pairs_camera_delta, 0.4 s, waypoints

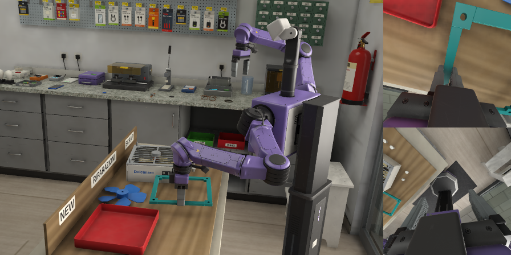R 251 -282 2011, -5 95 31, 66 -20 73, 94. L -41 280 1473, -4 95 30, 1 -30 95, 17. Base. Camera 787, 5 -95 -31

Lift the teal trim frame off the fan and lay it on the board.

R: position x=+0 y=+0 z=+0 rotation rx=+0.0 ry=+0.0 rz=+0.1 | L: position x=-1 y=+39 z=+11 rotation rx=+0.2 ry=+0.0 rz=+0.4 grip=-17 | base forward=+0 left=+0 turn_left=+0.0
